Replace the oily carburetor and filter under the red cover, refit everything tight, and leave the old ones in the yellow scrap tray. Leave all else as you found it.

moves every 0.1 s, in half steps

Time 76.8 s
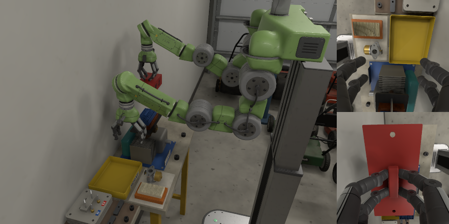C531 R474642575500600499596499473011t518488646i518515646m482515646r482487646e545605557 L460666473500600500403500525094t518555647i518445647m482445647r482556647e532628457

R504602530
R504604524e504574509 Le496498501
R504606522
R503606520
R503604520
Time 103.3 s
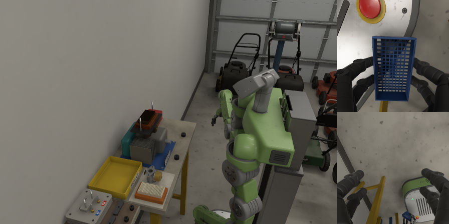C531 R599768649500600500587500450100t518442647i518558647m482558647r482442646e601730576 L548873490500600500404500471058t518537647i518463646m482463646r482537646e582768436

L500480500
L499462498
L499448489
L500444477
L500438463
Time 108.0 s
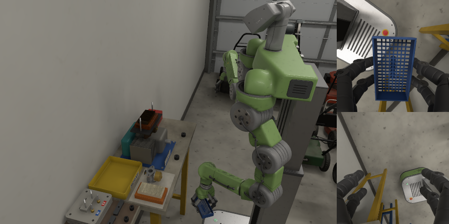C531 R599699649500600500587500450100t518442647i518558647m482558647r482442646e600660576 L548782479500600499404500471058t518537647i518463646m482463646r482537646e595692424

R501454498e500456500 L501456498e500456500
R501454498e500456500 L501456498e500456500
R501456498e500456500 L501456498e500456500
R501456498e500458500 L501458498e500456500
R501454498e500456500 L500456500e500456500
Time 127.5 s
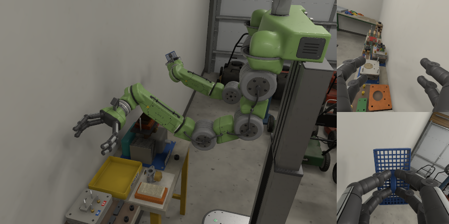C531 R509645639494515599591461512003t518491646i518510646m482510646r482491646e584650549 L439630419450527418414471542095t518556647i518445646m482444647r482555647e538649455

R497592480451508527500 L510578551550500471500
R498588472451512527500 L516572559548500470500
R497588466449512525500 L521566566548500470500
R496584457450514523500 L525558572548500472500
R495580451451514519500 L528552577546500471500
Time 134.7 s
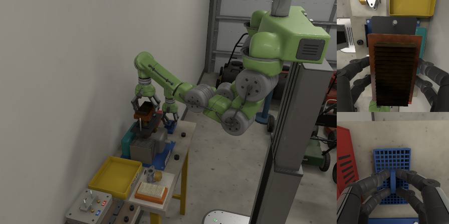C531 R504719580500600500597500474009t518488646i518512646m482512646r482488646e576653552 L474661523500600500404500528072t518545647i518457647m482457646r482545646e533620479

R501478498t500489500i500511500m500511500r500489500 L487448473500484500500
R499454496i500509500m500509500r500490500 L479462463500468500500
R495438490t500495500i500505500m500505500r500494500e496488501 L470478446500454500500e483480480
R492432483500502500500t500499500r500498500e492492500 L462492431500444500500e480488476
R485424473498514501500 L456498423500438500500
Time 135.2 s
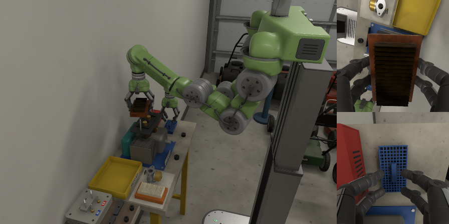C531 R503708579500600500596500474029t518477646i518522646m482522646r482478646e575651552 L467652513500600500400500497072t518545647i518457647m482457646r482545646e530614474

R479416465496526501500 L452506420498438499500
R475408457496532501500 L454524422498440499500e475516472
R471404454496532501500e482472499 L456548427500442500500e479528471
R472400452496532501500 L462572435499450502500e485542473
R472400452496530501500 L470586446499458502500
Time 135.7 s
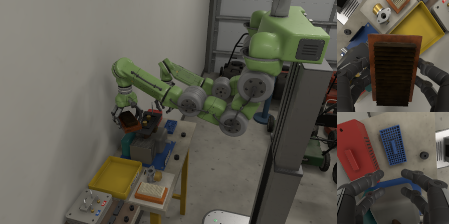C531 R497687570497600498588501452029t518477646i518522646m482522646r482478646e570643551 L456660495501600500413501451072t518545647i518457647m482457646r482545646e525619467

R470398452495530503500 L473590451499462502500
R472402452495530503500 L474596453499462502500
R472400452496530501500 L472596452499462502500
R471404450496532501500 L472596452499462502500
R463422440495538503500e468438482 L472594452501464502500
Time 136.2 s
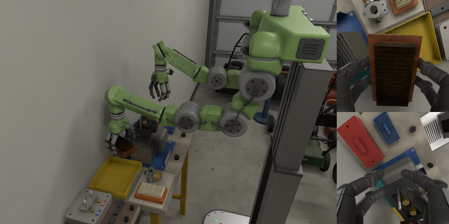C531 R488659556495600495569500428029t518478646i518522646m482522646r482478646e561627548 L447687481501600500438500422072t518545647i518457647m482457646r482545646e521634461

R456444427496546505500e465460476 L474592453501464502500e491528487
R450470415496554507500 L474592453499462502500
R449492410495558509500 L473588457499464502500
R454522420496552507500e472514467 L479572465499468502500e479522488
R462544435498542508500 L486552475501472502500
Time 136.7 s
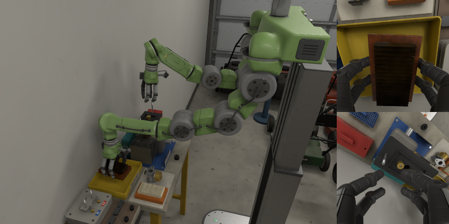C531 R475653535488599496530500405029t518477646i518522646m482522646r482478646e553625540 L440710469501600500466500406072t518545647i518457647m482457646r482545646e516640457

R478558460498526506500 L494536486501484502500
R496564486 L498528493499494502500
R504560501 L499528496
R505550505 L501528498
R503528503 L501526498
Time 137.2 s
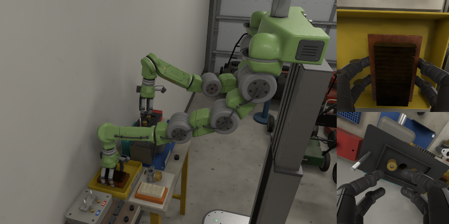C531 R472668530485599497519500402029t518477646i518522646m482522646r482478646e553634538 L439719467500600500473500404072t518545647i518457647m482457646r482545646e514641456

L502524499
L502514499
hold
hold
hold
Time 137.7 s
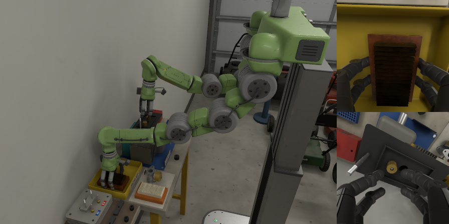C531 R472669530485599497519500402029t518477646i518522646m482522646r482478646e553635538 L438722466500600500473500404072t518545647i518457647m482457646r482545646e513642456

R501500502
hold
R501500502
R501498502
R501498502
hold
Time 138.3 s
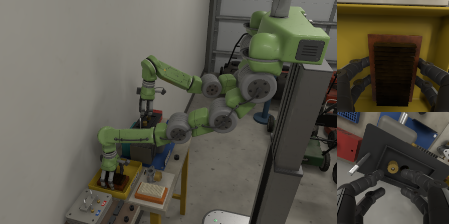C531 R472669530485599497519500402029t518477646i518522646m482522646r482478646e553635538 L438722466500600500473500404072t518545647i518457647m482457646r482545646e513642456

hold
R504508501
R506518500
R506524500
R504522499t500502500i500498500m500498500r500502500
R502514501t500507500i500493500m500493500r500507500
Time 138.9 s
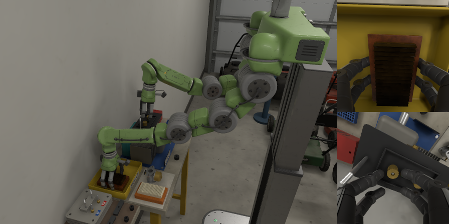C531 R472673530485599497519500402028t518478646i518522646m482522646r482478646e554638538 L438722466500600500473500404072t518545647i518457647m482457646r482545646e513642456

Rt500511500i500489500m500489500r500511500
Rt500502499i500497499m500497499r500503499
Rt500507497i500489496m500489496r500511496
Rt500513494i500480491m500482492r500518492
R502498501499498502500t500517493i500475489m500478490r500522490
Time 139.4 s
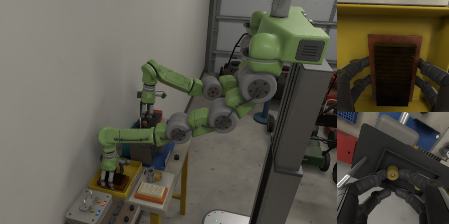C531 R472674530485599497519500402014t518485645i518515646m482507643r482492643e554638538 L438722466500600500473500404072t518545647i518457647m482457646r482545646e513642456

Rm500485493r500515493
Rt500517493i500475489m500486493r500514493
hold
Ri500475488
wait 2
R504498501
R504496499
hold
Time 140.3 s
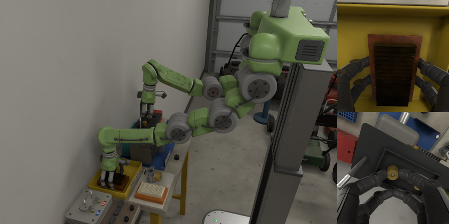C531 R472674530484599497520500402013t518486646i518514646m482505642r482494642e555639538 L438722466500600500473500404072t518545647i518457647m482457646r482545646e513642456

hold
hold
R506498493500452500500 L504500499t500491500i500514499m500514499r500485499
R510496488500402500500 L504498499t500501500i500500501m500500501r500500501
R514496487500376500500 Li500499500m500499500r500501500
R515498490500374500500 Lt500501500i500499500m500499500r500501500
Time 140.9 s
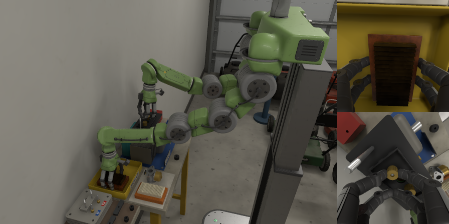C531 R473674528488599489568500427013t518486646i518514646m482505642r482494642e554636539 L438722466500600500473500404076t518547647i518455647m482455647r482547647e513641456

R517496492500374500500e486454506 Lt500502500i500498500m500499500r500501500e496498501
R520496495500374500500 L504494501t500503500i500498500m500498500r500502500
R519496499500374500500 L504476501t500508500i500491500m500490500r500509500
R520496502500374500500 L504456501i500490500
R519496506500376500500 L504440499r500506500
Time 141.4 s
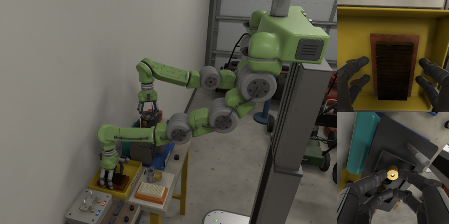C531 R477674527505599485596500530013t518486646i518514646m482505642r482494642e551625540 L438718466500600500473500404091t518554647i518448647m482447647r482554647e514642456

R517496507500384500500t500513495i500481492m500489495r500511495e481470494 L506436500500504500500e498492499
R513496506500424500500t500505499i500493498m500496499r500504499 L512438503500518500500
R506496502499476502500t500499500i500501500m500501500r500499500 L517446505500534500500
R499490498499544502500i500501500 L523450507500546500500
R495484495500596500500t500498499i500501499m500502499r500498499 L527450506501554498500t500495500i500502500m500502500r500498500
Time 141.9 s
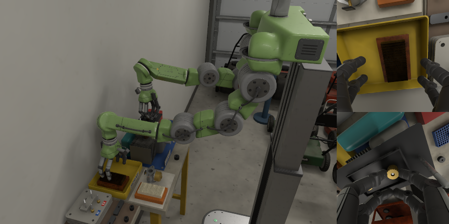C531 R479673527510599488575500567017t518484647i518517647m482507643r482493643e550622539 L441704467499600500454500411095t518556647i518444647m482445647r482555647e518641456

R491486495500620500500t500498500i500501500m500502500r500498500 L527450506499558498500t500489500i500507500m500508500r500492500
R488494497500624500500t500498500i500502500 L525450507498560499500t500487500i500511500m500512500r500488500
R485498500500626500500t500499500i500502500m500505502r500495502 L524450509500560500500t500492500i500511500m500512500r500488500
R486500504500626500500t500499500m500508503r500493503 L526450510501560498500t500496500i500511500m500512500r500488500
R490500507500626500500i500501500m500508503r500492503 L527450508499558498500t500498500i500511500m500512500r500488500
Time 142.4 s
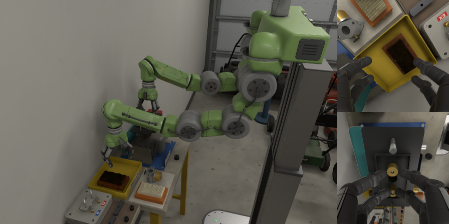C531 R475672527494599486593500464020t518482646i518518646m482512644r482488644e552633540 L447691469499600500415500447070t518543647i518457647m482458647r482542647e523638456

R491500510498624499500t500502500i500498500m500502502r500498502 L527452506498558499500t500496500i500512500m500512500r500488500
R492506512498624499500t500504500i500496500m500498501r500502501 L527452506500558500500t500494500i500512500m500512500r500488500
R494514513500618500500i500495500m500497501r500503501 L527450508501560498500t500489500i500512500m500512500r500488500
R500512508500576500500t500501500i500495500m500496500r500504500 L527450508501560498500t500488500i500511500m500505500r500495500
R501506502500522500500t500503499i500495498m500496498r500504498 L527452508498560499500t500488500i500506500m500506500r500495500
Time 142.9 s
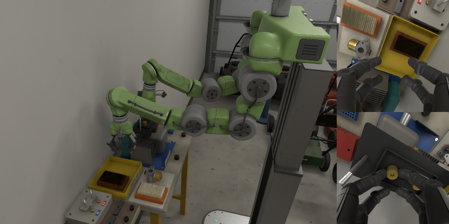C531 R472673530485599496525500403017t518484647i518516647m482513647r482486646e553641538 L453679471500600500400500492045t518533647i518472647m482474647r482526647e528632456

R505500495500456500500t500511496i500485494m500487494r500513494 L527454508500558500500t500498499i500504499m500504499r500496499
R507500490500406500500t500517492i500477488m500479489r500521489 L527456508500558500500t500494498i500512496m500514496r500486496
R512500489500380500500t500518492i500476488m500481490r500519490 L525458507501556498500t500496500i500501500m500501500r500498500
R513498489499374502500t500519492i500475488m500483491r500517491 L523464507499552498500t500493499i500507498m500506498r500494498
R515498492499374502500e495484505 L517472505498542499500t500501501i500495502m500495502r500505502e510466501
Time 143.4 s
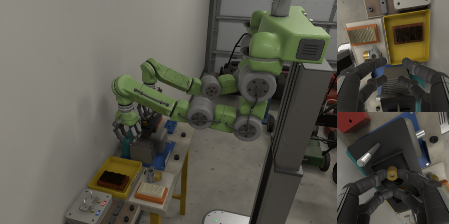C531 R474674527491599487583500444013t519485646i518514646m482505643r482495643e553637540 L459667473500600500411500546024t518522646i518482646m482482645r482518645e533624457

R516498494500374500500e489496503 L514482502500528500500t500500501m500496501e508480500
R518498497500374500500e482498503 L508490500500514500500e502492501
R517498499500374500500e484496499 Li500498500e496502501
R518498501500374500500
R517498505501382498500t500514494i500481492m500487494r500513494
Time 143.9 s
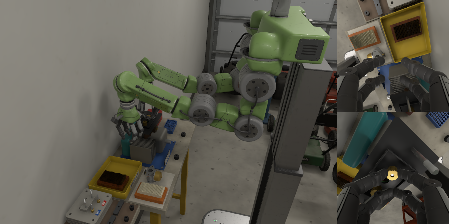C531 R478674528507599486587501550012t519486646i518514646m482505643r482495643e548634540 L461665473500600500418500557028t518522647i518478647m482478646r482521647e534622457

R514498502501424498500t500504498i500493497m500496498r500504498 L504496499
R509498498500478500500t500499500i500500499m500501500r500499500
R502490494500544500500t500499500i500501500m500501500r500499500
R494484492500594500500t499498500i500501500m500501500r500499500
R489486495500620500500t499498500i500501500m500502500r500498500
